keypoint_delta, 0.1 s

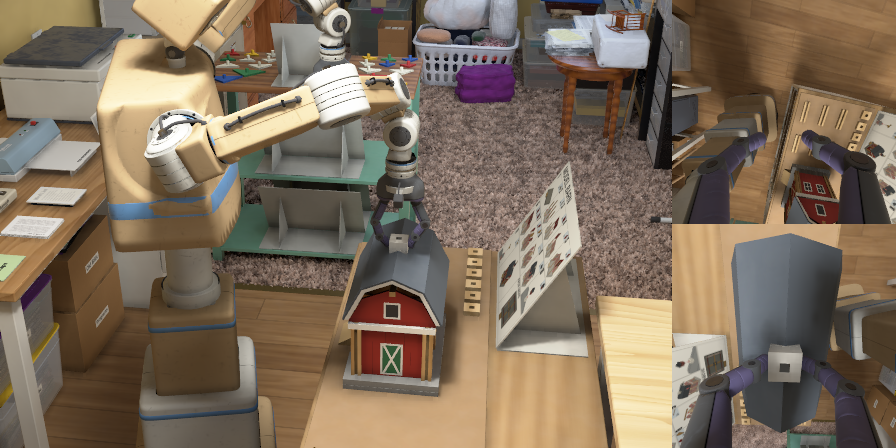R 113 900 1656, 0 100 0, -99 0 16, 29, tips 0 -22 146, 0 23 146. L -18 823 2132, 0 100 0, 100 0 10, 40, tips 0 28 146, 0 -28 146. Base. Camera 1181, -1 46 89, 100 1 0

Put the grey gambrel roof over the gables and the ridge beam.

R500505499485500504514500499t500525490i500466484 L500500500495500500504500500t500501500i500500500 B500500500
